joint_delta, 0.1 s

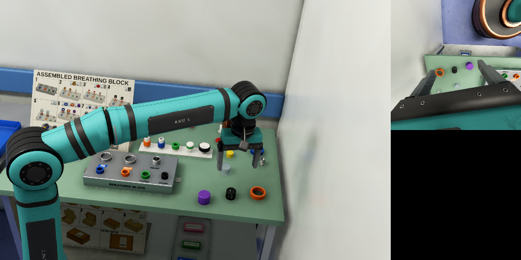R joints 78 -1 89 0 92 -78, 178 -569 1077, 0 0 -100, 0 100 0, 97. Base. Camera -713 -251 1845, 80 -17 -57, -16 -98 5

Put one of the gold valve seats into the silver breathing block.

R465525480500496522471 B500500500
